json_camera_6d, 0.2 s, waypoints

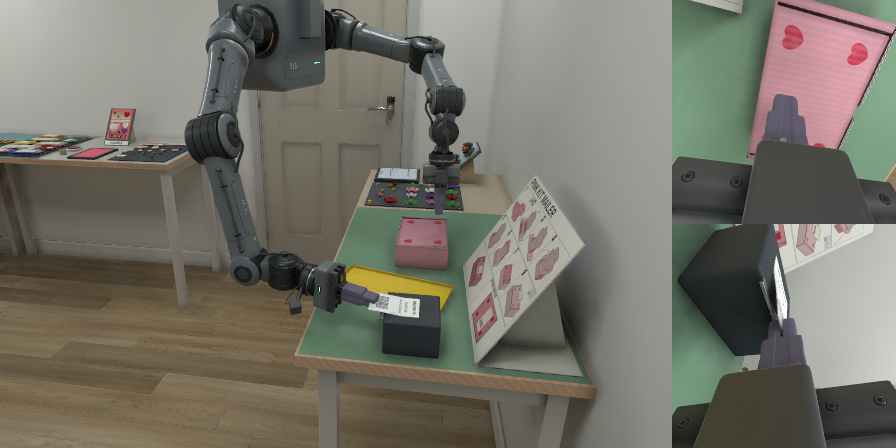R 73 155 1016, 90 25 -36, 8 -91 -41, 0. L 280 -39 1354, -1 97 24, -99 -4 14, 0. Base. Camera 605, -1 -93 -37
{"right": {"position": [0.073, 0.155, 1.016], "rotation": [0.426, -0.339, 0.839, 0.085, -0.908, -0.410], "gripper": 0.000}, "left": {"position": [0.280, -0.039, 1.354], "rotation": [-0.143, 0.238, -0.961, -0.990, -0.043, 0.136], "gripper": 0.000}, "base": [0.000, 0.000, 0.000]}

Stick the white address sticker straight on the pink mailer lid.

{"right": {"position": [0.074, 0.129, 1.025], "rotation": [0.424, -0.340, 0.839, 0.086, -0.907, -0.411], "gripper": 0.000}, "left": {"position": [0.280, -0.039, 1.354], "rotation": [-0.143, 0.238, -0.961, -0.990, -0.044, 0.136], "gripper": 0.000}, "base": [0.000, 0.000, 0.000]}
